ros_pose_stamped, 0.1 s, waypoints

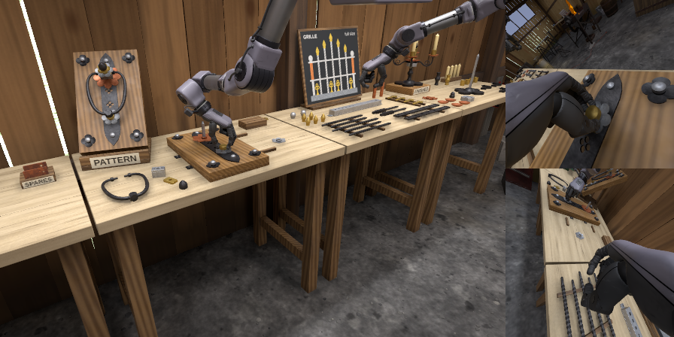R 231 -300 1033, 0 0 -100, 62 78 0, 7, tips 15 31 109, 22 61 110, 5 44 74, -11 40 66, -27 37 60. L 354 328 885, -2 -3 -100, 58 81 -4, 22, tips 14 -27 125, 22 -66 126, 5 -63 125, -12 -43 56, -28 -41 50. Base. Camera -668 814 1323, 78 -46 -43, -52 -85 -3
right_pose: {position: {x: 0.2313, y: -0.2997, z: 1.0328}, orientation: {x: 0.329, y: 0.944, z: 0.000, w: 0.002}}
right_gripper: {position: 0.0068}
right_thumb: {thumb_x: 0.0155, thumb_y: 0.0307, thumb_z: 0.1086}
right_index: {index_x: 0.0222, index_y: 0.0615, index_z: 0.1095}
right_middle: {middle_x: 0.0050, middle_y: 0.0436, middle_z: 0.0744}
right_ring: {ring_x: -0.0113, ring_y: 0.0400, ring_z: 0.0662}
right_little: {little_x: -0.0270, little_y: 0.0373, little_z: 0.0596}
left_pose: {position: {x: 0.3537, y: 0.3279, z: 0.8854}, orientation: {x: -0.307, y: -0.952, z: 0.017, w: 0.007}}
left_gripper: {position: 0.0221}
left_thumb: {thumb_x: 0.0143, thumb_y: -0.0274, thumb_z: 0.1245}
left_index: {index_x: 0.0221, index_y: -0.0657, index_z: 0.1257}
left_middle: {middle_x: 0.0050, middle_y: -0.0634, middle_z: 0.1253}
left_ring: {ring_x: -0.0118, ring_y: -0.0427, ring_z: 0.0556}
left_little: {little_x: -0.0278, little_y: -0.0405, little_z: 0.0504}
base: {forward: 0.0000, left: 0.0000, turn_left: 0.000}

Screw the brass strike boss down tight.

right_pose: {position: {x: 0.2300, y: -0.2990, z: 1.0319}, orientation: {x: 0.329, y: 0.944, z: 0.001, w: 0.001}}
right_gripper: {position: 0.0063}
right_thumb: {thumb_x: 0.0155, thumb_y: 0.0313, thumb_z: 0.1084}
right_index: {index_x: 0.0222, index_y: 0.0613, index_z: 0.1094}
right_middle: {middle_x: 0.0050, middle_y: 0.0438, middle_z: 0.0739}
right_ring: {ring_x: -0.0114, ring_y: 0.0400, ring_z: 0.0655}
right_little: {little_x: -0.0272, little_y: 0.0377, little_z: 0.0580}
left_pose: {position: {x: 0.3516, y: 0.3288, z: 0.8881}, orientation: {x: -0.271, y: -0.962, z: 0.017, w: 0.007}}
left_gripper: {position: 0.0227}
left_thumb: {thumb_x: 0.0144, thumb_y: -0.0264, thumb_z: 0.1243}
left_index: {index_x: 0.0221, index_y: -0.0666, index_z: 0.1257}
left_middle: {middle_x: 0.0050, middle_y: -0.0642, middle_z: 0.1251}
left_ring: {ring_x: -0.0115, ring_y: -0.0412, ring_z: 0.0569}
left_little: {little_x: -0.0275, little_y: -0.0402, little_z: 0.0506}
base: {forward: 0.0005, left: 0.0002, turn_left: 0.000}
